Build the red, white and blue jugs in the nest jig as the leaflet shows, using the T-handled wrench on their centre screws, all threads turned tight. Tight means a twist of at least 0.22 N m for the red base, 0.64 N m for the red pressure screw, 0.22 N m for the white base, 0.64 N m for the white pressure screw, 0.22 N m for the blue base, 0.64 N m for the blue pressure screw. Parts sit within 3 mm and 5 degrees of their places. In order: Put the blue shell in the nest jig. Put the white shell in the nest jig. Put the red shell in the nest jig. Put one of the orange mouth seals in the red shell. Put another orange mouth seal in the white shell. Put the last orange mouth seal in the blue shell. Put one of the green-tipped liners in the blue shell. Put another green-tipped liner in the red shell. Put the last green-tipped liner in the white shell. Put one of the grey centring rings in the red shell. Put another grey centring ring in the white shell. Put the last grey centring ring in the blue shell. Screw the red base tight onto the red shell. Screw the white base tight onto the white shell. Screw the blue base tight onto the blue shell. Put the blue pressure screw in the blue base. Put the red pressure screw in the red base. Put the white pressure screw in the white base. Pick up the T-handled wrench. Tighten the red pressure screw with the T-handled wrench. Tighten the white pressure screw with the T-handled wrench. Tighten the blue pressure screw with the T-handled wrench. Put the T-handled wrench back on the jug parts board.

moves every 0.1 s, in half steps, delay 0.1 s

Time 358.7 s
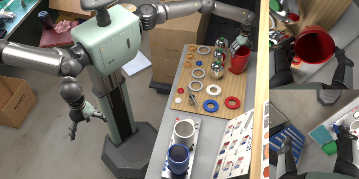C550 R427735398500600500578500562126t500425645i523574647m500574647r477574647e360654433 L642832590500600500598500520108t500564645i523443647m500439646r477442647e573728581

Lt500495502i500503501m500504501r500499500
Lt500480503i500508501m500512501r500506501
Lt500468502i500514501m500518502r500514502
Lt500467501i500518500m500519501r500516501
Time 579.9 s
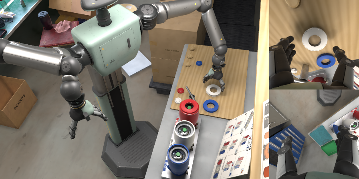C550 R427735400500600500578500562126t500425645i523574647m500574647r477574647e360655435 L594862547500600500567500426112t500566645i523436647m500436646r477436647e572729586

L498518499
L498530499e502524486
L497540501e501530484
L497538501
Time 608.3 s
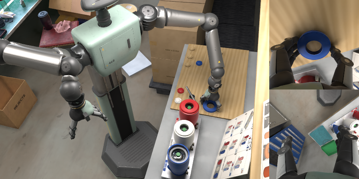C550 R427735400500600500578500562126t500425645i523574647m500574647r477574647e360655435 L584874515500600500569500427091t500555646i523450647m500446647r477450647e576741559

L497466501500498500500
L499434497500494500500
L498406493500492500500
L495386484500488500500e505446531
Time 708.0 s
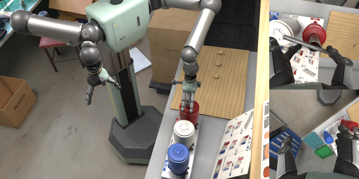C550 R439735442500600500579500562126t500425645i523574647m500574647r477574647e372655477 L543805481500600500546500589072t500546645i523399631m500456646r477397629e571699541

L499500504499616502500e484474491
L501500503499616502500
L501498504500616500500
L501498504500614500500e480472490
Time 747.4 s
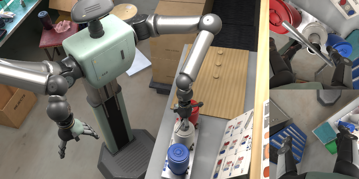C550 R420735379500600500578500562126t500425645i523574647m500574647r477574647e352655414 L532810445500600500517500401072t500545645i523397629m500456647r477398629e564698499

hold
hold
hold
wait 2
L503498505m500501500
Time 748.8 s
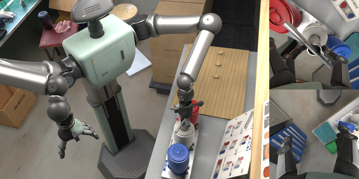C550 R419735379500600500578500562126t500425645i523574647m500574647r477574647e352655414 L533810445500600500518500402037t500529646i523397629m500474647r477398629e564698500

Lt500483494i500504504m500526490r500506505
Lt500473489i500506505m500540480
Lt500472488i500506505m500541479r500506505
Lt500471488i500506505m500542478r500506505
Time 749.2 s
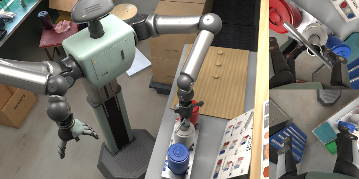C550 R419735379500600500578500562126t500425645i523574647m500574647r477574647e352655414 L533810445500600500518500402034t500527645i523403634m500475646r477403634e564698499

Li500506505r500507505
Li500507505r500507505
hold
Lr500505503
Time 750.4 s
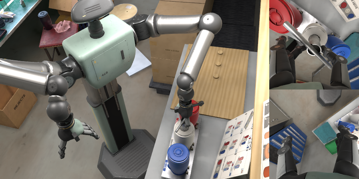C550 R419735379500600500578500562126t500425645i523574647m500574647r477574647e352655414 L533808446500600500518500402034t500527645i523418644m500475646r477418644e564697500

L492450485500476500500r500500499
L489450469500454500500
L484460457500430500500i500501500r500500499
L484472453500412500500r500503501
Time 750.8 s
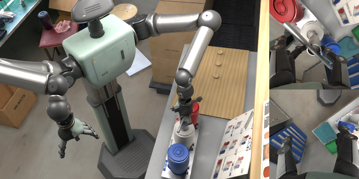C550 R419735379500600500578500562126t500425645i523574647m500574647r477574647e352655414 L530799439500600500549500413034t500527645i523419644m500475646r477419643e562694498

L484484457501408498500e485508462
L485492462500408500500i500502501e484508464
L486496464500408500500
L488498467500408500500
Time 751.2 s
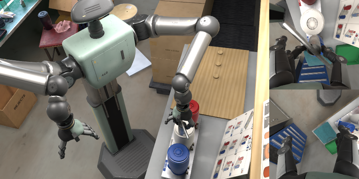C550 R419735379500600500578500562126t500425645i523574647m500574647r477574647e352655414 L527797430500600500594500465034t500527645i523421645m500475646r477422645e559697490

L488502467498408499500e482512465
L488504465498408499500e475502460
L488504465500408500500e478510464
L485508462500408500500e482524465
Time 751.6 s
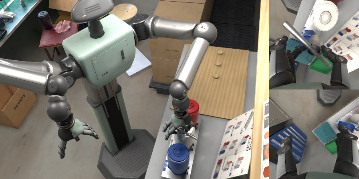C550 R419735379500600500578500562126t500425645i523574647m500574647r477574647e352655414 L525799422500600500594500533034t500527645i523421645m500475646r477422645e555699483

L484512459498410499500e472514457
L486514460498420499500e469508459
L487514462500434500500e472518462
L488516473500454500500e480524471
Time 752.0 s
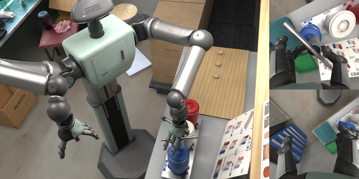C550 R419735379500600500578500562126t500425645i523574647m500574647r477574647e352655414 L521803412500600501559499581034t500527645i523421645m500475646r477422645e549703474

L492514485498476499500e487520481
L499508496498492499500e494510492
Le499506497
L501496504
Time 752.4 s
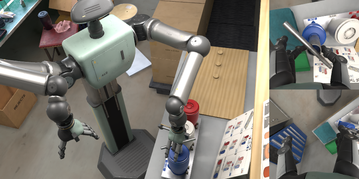C550 R419735379500600500578500562126t500425645i523574647m500574647r477574647e352655414 L521805410500600500550500587034t500527645i523421645m500475646r477422645e548705472

L499496504
hold
hold
L499496504500498500500
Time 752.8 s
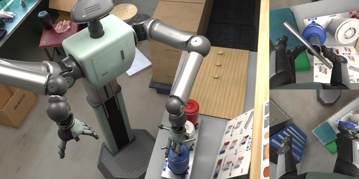C550 R419735379500600500578500562126t500425645i523574647m500574647r477574647e352655414 L520805409500600500550500587034t500527645i523421645m500475646r477422645e548706472

hold
L501496504
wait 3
L501498503
L501502503
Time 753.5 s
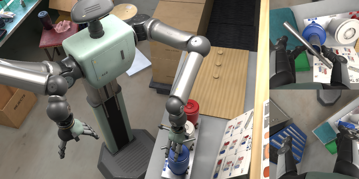C550 R419735379500600500578500562126t500425645i523574647m500574647r477574647e352655414 L520805410500600500549500587034t500527645i523421645m500475646r477422645e548706472

L501506503
L499506504
L499506504
L499504504
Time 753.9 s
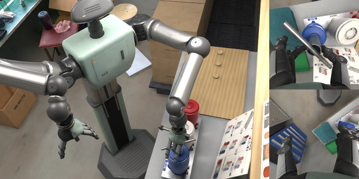C550 R419735379500600500578500562126t500425645i523574647m500574647r477574647e352655414 L521807409500600500549500587034t500527645i523421645m500475646r477422645e548707472

L501504504
L501504503
L501504503
hold
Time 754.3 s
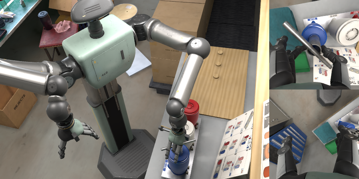C550 R419735379500600500578500562126t500425645i523574647m500574647r477574647e352655414 L521809409500600500549500587033t500527645i523421645m500475646r477422645e548708472

L501496503
L501496503
hold
hold
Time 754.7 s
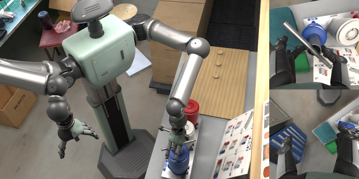C550 R419735379500600500578500562126t500425645i523574647m500574647r477574647e352655414 L521809409500600500549500587033t500527645i523421645m500475646r477422645e548708472

hold
hold
L501500503t500484495m500525491
L501498503t500498500m500503500
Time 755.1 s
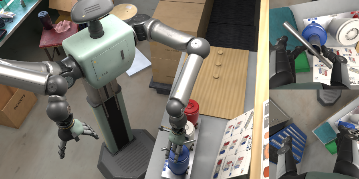C550 R419735379500600500578500562126t500425645i523574647m500574647r477574647e352655414 L521809409500600500549500587034t500527645i523421645m500475646r477422645e548708472

L501492504t500501500m500499500
L498486506
L498480506t500500499m500500499
L498478506500502500500t500501500
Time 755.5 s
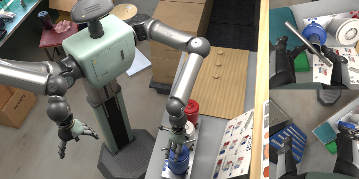C550 R419735379500600500578500562126t500425645i523574647m500574647r477574647e352655414 L521806410500600500549500587039t500529645i523421645m500473647r477422645e548707472

L498482506500520500500t500504500m500497500
L498490506500544500500t500508500i500488494m500492500r500489494
L501496504500574500500t500510500i500484490m500489500r500486492
L501498503500598500500t500512500i500484489m500488500r500482490e489476494
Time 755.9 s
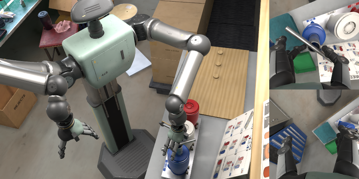C550 R419735379500600500578500562126t500425645i523574647m500574647r477574647e352655414 L520804410500600500574500567051t500535645i523411640m500467646r477414641e548703473

L501498504500606500500t500511500i500491493m500489500r500486490
L499498504500610500500i500493494m500491500r500490492e485470493
L499500504500610500500t500505500m500493500r500494495
L501498504500610500500r500496497
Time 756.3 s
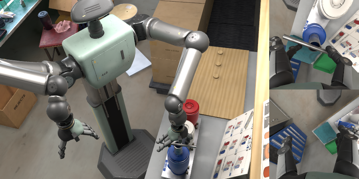C550 R419735379500600500578500562126t500425645i523574647m500574647r477574647e352655414 L520804410500600500600500492072t500545645i523406636m500455646r477400631e545697471

L501498504499608502500e482474492
L501498503499608502500
L501498503500608500500t500497500i500492493m500504500
L499498504500606500500t500492500i500494495m500513500r500505504e489490494
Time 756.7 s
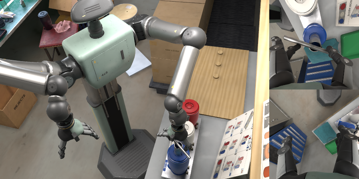C550 R419735379500600500578500562126t500425645i523574647m500574647r477574647e352655414 L521804410500600500563500422075t500546645i523405636m500453646r477397629e541691470

L499500504500586500500t500487499i500498498m500520498r500506505
L499500504500556500500t500489499i500503502m500517498r500506505e506512500
L499496502500508500500t500496499i500505504m500505499r500506505
L501494504500462500500t500502500i500503502m500496501r500506505
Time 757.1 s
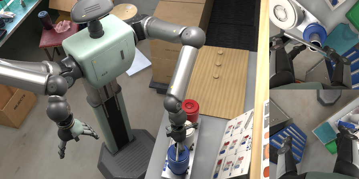C550 R419735379500600500578500562126t500425645i523574647m500574647r477574647e352655414 L520804410500600500527500404047t500536644i523409639m500472645r477404635e542692471

L501488504498422499500t500500501i500492494m500494502r500493494
L499480502498394499500t500503500i500492494m500492501r500492493
L499478502500384500500t500506500m500491500r500493494
L501480504500382500500t500508500i500495495m500490500r500497497e509514505
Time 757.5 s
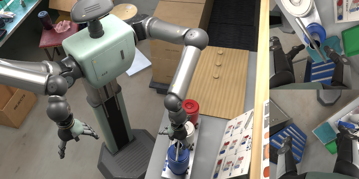C550 R419735379500600500578500562126t500425645i523574647m500574647r477574647e352655414 L520801410500600500584500445058t500539645i523403634m500463646r477399630e546696473

L501488504500382500500i500496496m500493500e504510501
L501494503500382500500i500496496r500499499e508518502
L499498502500382500500i500498498
L501498503500380500500
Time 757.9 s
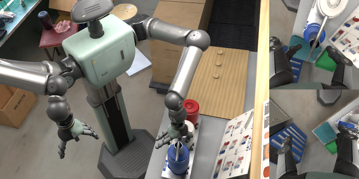C550 R419735379500600500578500562126t500425645i523574647m500574647r477574647e352655414 L520799410500600500595500531071t500545645i523403634m500456646r477398629e548700473

L501498504500382500500e501510498
L501500504500382500500e499502497
L499498504500382500500e499504497
L499500504500382500500e497498497
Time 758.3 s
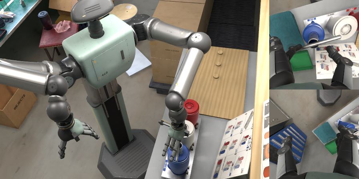C550 R419735379500600500578500562126t500425645i523574647m500574647r477574647e352655414 L520799410500600500536500593071t500545645i523404635m500456646r477397629e548702474

L501508503500382500500e499506497
L499516502498386499500e497510495
L499522504500406500500e499514496
L501518504500434500500e501520496
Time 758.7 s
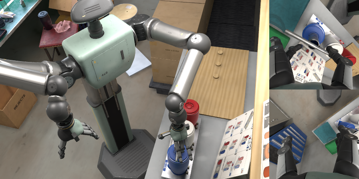C550 R419735379500600500578500562126t500425645i523574647m500574647r477574647e352655414 L520802410500600500458500591071t500545645i523404635m500456646r477397629e548704473

L501512504500464500500e503516499
hold
hold
hold
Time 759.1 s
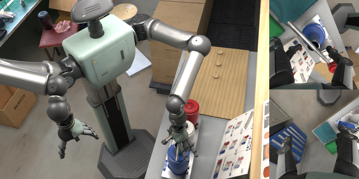C550 R419735379500600500578500562126t500425645i523574647m500574647r477574647e352655414 L520804410500600500444500583071t500545645i523404635m500456646r477397629e548705473

L499498502500524500500
L501500503500552500500
L501500504500582500500e491480495
L501500504500606500500
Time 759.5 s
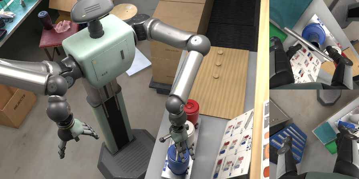C550 R419735379500600500578500562126t500425645i523574647m500574647r477574647e352655414 L520804410500600500476500597071t500545645i523404635m500456646r477397629e547703472

L499498504500616500500e485470493
L499498504499618502500
L499498504499620502500e485468495
L500500506500620500500
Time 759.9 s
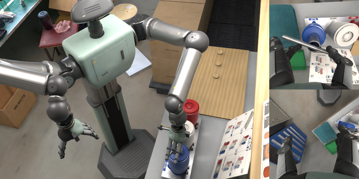C550 R419735379500600500578500562126t500425645i523574647m500574647r477574647e352655414 L520804410500600500559500580072t500545645i523404635m500456646r477397629e545697471

L501498504500620500500
L501498504500618500500e478470491
L501500504500618500500
L501500504500618500500e473470492
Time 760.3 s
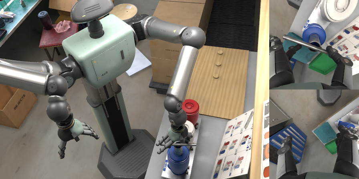C550 R419735379500600500578500562126t500425645i523574647m500574647r477574647e352655414 L520804410500600500600500504072t500545645i523404635m500456646r477397629e540690470

L501498504499618502500
L501498504499618502500m500500501
L501498504500618500500e482484492
L501498504498612499500e489492494
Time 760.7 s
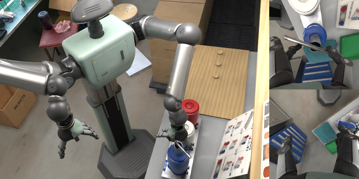C550 R419735379500600500578500562126t500425645i523574647m500574647r477574647e352655414 L520804410500600500566500425072t500546645i523404635m500456647r477397629e535684469

L499500502500590500500m500501500e506510500
L499498502500564500500e520528502
L499496502500516500500e533540508
L499494502498468499500e534542511
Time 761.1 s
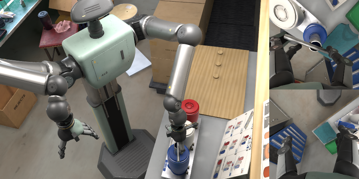C550 R419735379500600500578500562126t500425645i523574647m500574647r477574647e352655414 L520804410500600500527500404072t500546645i523404635m500456647r477397629e539689470

L501490504500424500500
L501482504500396500500
L499478502500384500500
L499478502500382500500
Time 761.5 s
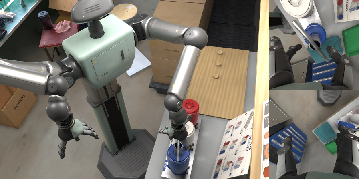C550 R419735379500600500578500562126t500425645i523574647m500574647r477574647e352655414 L520801410500600500583500444072t500546645i523404635m500456647r477397629e545695472

L501486504500382500500e510518503
L501494504500380500500e504514499
L501500503500382500500
L499500502500382500500
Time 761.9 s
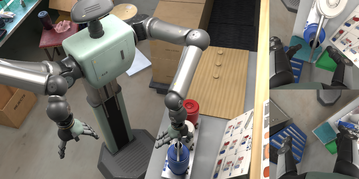C550 R419735379500600500578500562126t500425645i523574647m500574647r477574647e352655414 L520799410500600500596500529072t500546645i523404635m500456647r477397629e547699473

L499498504500382500500e506524500
L499498504500382500500e499504497
L499498504500380500500e499504497
L499500502500382500500e497500497
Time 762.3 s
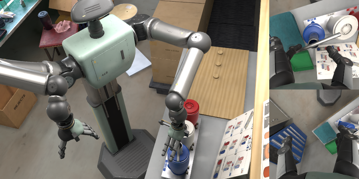C550 R419735379500600500578500562126t500425645i523574647m500574647r477574647e352655414 L520799410500600500538500592072t500546645i523404635m500456647r477397629e548702473

L501508503500382500500
L501516503500386500500e503526497
L501522504500404500500e499514496
L501518504500432500500e495504494
